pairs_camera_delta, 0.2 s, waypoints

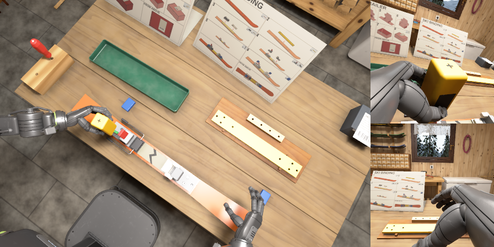R 157 218 718, -20 -57 80, 79 -57 -21, 75, tips 13 -4 104, 18 83 105, 3 84 105, -10 84 102, -23 82 89. L -256 6 793, 75 50 43, -45 86 -22, 36, tips 13 -15 104, 18 -63 105, 4 -64 105, -11 -64 103, -24 -59 92. Base. Camera 972, 2 -23 -97

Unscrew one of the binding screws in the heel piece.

R: position x=+0 y=+0 z=+0 grip=+1 thumb thumb_x=+0 thumb_y=+1 thumb_z=+0 index index_x=+0 index_y=-1 index_z=+0 middle middle_x=+0 middle_y=+0 middle_z=+0 ring ring_x=+0 ring_y=+1 ring_z=+0 little little_x=+0 little_y=+2 little_z=+0 | L: position x=+0 y=+1 z=+2 rotation rx=-0.1 ry=-0.1 rz=+0.0 grip=-15 thumb thumb_x=+1 thumb_y=-31 thumb_z=-10 index index_x=-1 index_y=+19 index_z=-5 middle middle_x=+0 middle_y=+9 middle_z=-2 ring ring_x=+1 ring_y=+5 ring_z=-1 little little_x=+0 little_y=+1 little_z=+0 | base forward=+0 left=+0 turn_left=+0.0
